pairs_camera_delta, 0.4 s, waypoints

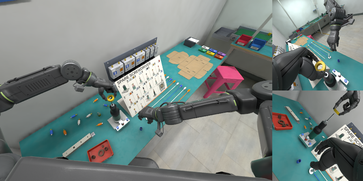R 49 163 554, 0 61 79, -83 -44 35, 31, tips 13 18 105, 20 61 105, 5 61 105, -8 34 56, -18 33 50. L -129 34 504, 13 79 59, -90 35 -26, 18, tips 13 -18 104, 13 -60 105, 5 -38 53, -8 -36 47, -18 -35 43. Base. Head 4 52. Camera 702, 0 -61 -79

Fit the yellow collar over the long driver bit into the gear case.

R: position x=+0 y=+0 z=+0 grip=-1 thumb thumb_x=+0 thumb_y=+0 thumb_z=+0 index index_x=+0 index_y=+0 index_z=+0 middle middle_x=+0 middle_y=+0 middle_z=+0 little little_x=+0 little_y=+0 little_z=+0 | L: position x=+0 y=+24 z=+28 rotation rx=+0.0 ry=+0.1 rz=+0.0 grip=-15 thumb thumb_x=+1 thumb_y=-17 thumb_z=-5 index index_x=+2 index_y=+18 index_z=-5 middle middle_x=+0 middle_y=+0 middle_z=+0 ring ring_x=+0 ring_y=+0 ring_z=+0 little little_x=+0 little_y=+0 little_z=+1 | base forward=+0 left=+0 turn_left=+0.0
